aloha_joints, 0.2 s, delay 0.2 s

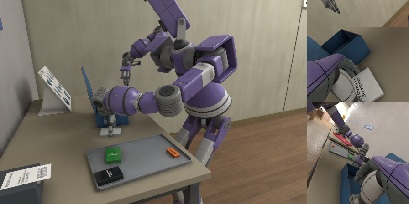R joints 83 142 -91 125 -7 57 65, 197 -382 972, 22 26 -94, 60 72 35, 34, tips 15 22 124, 23 71 125, 6 71 125, -10 40 66. L joints 95 9 -79 74 99 -71 -65, 447 -112 815, -1 -1 -100, 53 85 -2, 72, tips 15 0 125, 24 -88 125, 6 -87 125, -10 -42 61. Torso joints 386. Base. Camera 832 754 1230, -57 -77 -29, -80 60 -1
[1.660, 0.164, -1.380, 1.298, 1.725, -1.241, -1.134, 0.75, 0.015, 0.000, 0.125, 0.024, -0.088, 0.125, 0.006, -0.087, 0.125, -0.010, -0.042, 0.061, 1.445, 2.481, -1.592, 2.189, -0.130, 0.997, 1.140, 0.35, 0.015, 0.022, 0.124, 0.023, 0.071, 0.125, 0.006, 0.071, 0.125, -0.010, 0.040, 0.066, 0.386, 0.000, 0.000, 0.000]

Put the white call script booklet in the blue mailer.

[1.687, 0.177, -1.357, 1.337, 1.737, -1.268, -1.097, 0.60, 0.015, -0.006, 0.125, 0.024, -0.086, 0.125, 0.006, -0.086, 0.125, -0.010, -0.042, 0.061, 1.445, 2.481, -1.592, 2.189, -0.130, 0.997, 1.140, 0.35, 0.015, 0.022, 0.124, 0.023, 0.071, 0.125, 0.006, 0.070, 0.125, -0.010, 0.040, 0.066, 0.386, 0.000, 0.000, 0.000]
